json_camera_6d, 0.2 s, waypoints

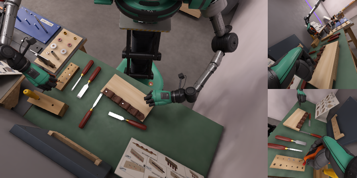R -400 -53 775, 1 9 100, 71 70 -7, 30, tips 16 17 124, 21 58 124, 3 66 124, -12 62 121, -28 84 110. L 72 51 837, -53 28 80, 85 17 50, 0, tips 21 -44 81, 18 -48 125, 6 -44 74, -10 -40 66, -22 -39 60. Base. Camera 1732, 4 -33 -94
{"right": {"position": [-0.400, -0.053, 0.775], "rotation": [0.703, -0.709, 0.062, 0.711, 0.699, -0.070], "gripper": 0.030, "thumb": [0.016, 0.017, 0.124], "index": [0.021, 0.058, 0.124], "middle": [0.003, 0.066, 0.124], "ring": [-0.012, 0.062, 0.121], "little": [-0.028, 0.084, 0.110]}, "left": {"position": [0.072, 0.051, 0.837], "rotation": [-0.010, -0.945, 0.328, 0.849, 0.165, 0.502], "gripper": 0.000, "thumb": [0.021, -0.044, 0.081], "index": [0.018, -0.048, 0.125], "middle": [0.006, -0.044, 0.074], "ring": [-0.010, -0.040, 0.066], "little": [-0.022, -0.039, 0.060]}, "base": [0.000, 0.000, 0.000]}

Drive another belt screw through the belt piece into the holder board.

{"right": {"position": [-0.400, -0.054, 0.773], "rotation": [0.703, -0.708, 0.067, 0.711, 0.700, -0.069], "gripper": 0.015, "thumb": [0.016, 0.055, 0.111], "index": [0.020, 0.048, 0.120], "middle": [0.005, 0.045, 0.114], "ring": [-0.012, 0.056, 0.119], "little": [-0.028, 0.084, 0.110]}, "left": {"position": [0.071, 0.052, 0.837], "rotation": [-0.010, -0.945, 0.327, 0.849, 0.165, 0.502], "gripper": 0.000, "thumb": [0.021, -0.045, 0.081], "index": [0.017, -0.048, 0.124], "middle": [0.006, -0.044, 0.074], "ring": [-0.009, -0.040, 0.066], "little": [-0.022, -0.039, 0.060]}, "base": [0.000, 0.000, 0.001]}
